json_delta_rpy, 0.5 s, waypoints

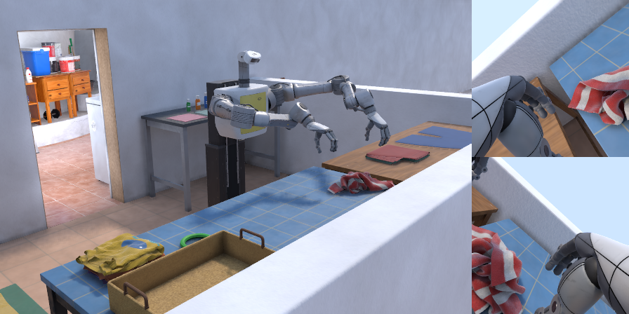R 661 -63 205, 26 -4 -96, 96 10 26, 60, tips 12 12 134, 25 88 136, 6 90 136, -11 89 131. L 752 237 200, -15 3 -99, -99 0 15, 66, tips 11 -6 134, 25 -87 136, 6 -90 136, -11 -90 131. Base. Camera 1875 -1914 810, -68 68 -28, 71 70 -3

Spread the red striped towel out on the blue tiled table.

{"right": {"position": {"x": 5.6, "y": 43.2, "z": -66.9}, "rotation": {"roll": 2.3, "pitch": -19.9, "yaw": -6.9}, "grip": 0.45, "thumb": {"thumb_x": 0.8, "thumb_y": 8.6, "thumb_z": -0.5}, "index": {"index_x": 0.0, "index_y": -7.1, "index_z": 0.0}, "middle": {"middle_x": 0.0, "middle_y": -10.1, "middle_z": -0.5}, "ring": {"ring_x": 0.0, "ring_y": -7.5, "ring_z": 0.0}}, "left": {"position": {"x": 65.7, "y": -23.6, "z": -70.2}, "rotation": {"roll": -0.5, "pitch": -5.3, "yaw": 16.3}, "grip": 0.43, "thumb": {"thumb_x": 2.0, "thumb_y": -16.5, "thumb_z": -1.1}, "index": {"index_x": -0.5, "index_y": 11.5, "index_z": -0.9}, "middle": {"middle_x": 0.0, "middle_y": 11.7, "middle_z": -0.5}, "ring": {"ring_x": 0.0, "ring_y": 9.5, "ring_z": 0.0}}, "base": {"forward": 0.0, "left": 0.3, "turn_left": 0.0}}
